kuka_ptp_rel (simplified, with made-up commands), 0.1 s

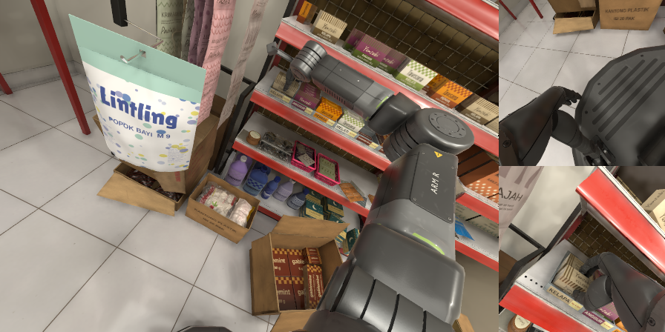R joints 4 109 20 81 47 -62 77, 605 -711 818, 20 -40 -90, 44 -78 45, 24, tips 15 29 124, 23 67 125, 6 67 124, -11 43 56, -22 42 51. L joints -26 14 -14 122 10 -47 2, 170 131 304, -35 -13 -93, -91 28 31, 96, tips 15 12 123, 21 -106 124, 4 -106 125, -13 -107 122, -28 -104 102. Torso joints 26. Base. Head -48 29. Camera 289 -70 1047, 30 -65 -70, -66 -67 35

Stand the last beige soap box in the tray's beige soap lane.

R: PTP_REL {A1 -0.51, A2 0.37, A3 -0.11, A4 0.22, A5 -0.17, A6 -0.27, A7 0.34}
R: GRIP(8.7)
R: SET_thumb({thumb_x -0.8, thumb_y -8.2, thumb_z 6.2})
R: SET_index({index_x 0.7, index_y 5.0, index_z 2.1})
R: SET_middle({middle_x 0.5, middle_y 5.2, middle_z 2.7})
